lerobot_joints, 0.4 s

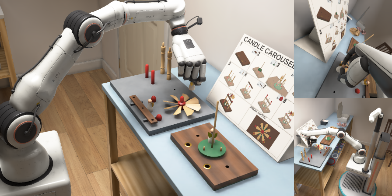R joints -23 43 57 -72 113 73, 720 137 908, -1 0 -100, 9 -100 0, 2, tips 25 49 154, 26 80 156, 9 63 89, -14 60 80, -31 59 72. Torso joints 378. Base. Camera 129 -967 1609, 29 80 -53, 94 -34 0
{"j1.pos": -23.1, "j2.pos": 42.9, "j3.pos": 56.8, "j4.pos": -72.2, "j5.pos": 113.4, "j6.pos": 72.6, "grip.pos": 2, "thumb_x.pos": 24.6, "thumb_y.pos": 48.6, "thumb_z.pos": 154.1, "index_x.pos": 26.0, "index_y.pos": 80.5, "index_z.pos": 156.4, "middle_x.pos": 9.2, "middle_y.pos": 63.5, "middle_z.pos": 89.2, "ring_x.pos": -14.1, "ring_y.pos": 60.5, "ring_z.pos": 79.6, "little_x.pos": -31.0, "little_y.pos": 59.2, "little_z.pos": 72.5, "t1.pos": 378.0, "forward.pos": 0.0, "left.pos": 0.0, "turn_left.pos": 0.0}

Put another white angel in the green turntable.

{"j1.pos": -23.8, "j2.pos": 41.1, "j3.pos": 57.4, "j4.pos": -73.2, "j5.pos": 115.5, "j6.pos": 71.4, "grip.pos": 0, "thumb_x.pos": 25.6, "thumb_y.pos": 53.7, "thumb_z.pos": 151.9, "index_x.pos": 27.0, "index_y.pos": 74.6, "index_z.pos": 153.5, "middle_x.pos": 9.3, "middle_y.pos": 62.9, "middle_z.pos": 89.5, "ring_x.pos": -14.3, "ring_y.pos": 60.1, "ring_z.pos": 79.8, "little_x.pos": -30.3, "little_y.pos": 58.9, "little_z.pos": 73.0, "t1.pos": 378.1, "forward.pos": -0.1, "left.pos": -0.1, "turn_left.pos": 0.0}
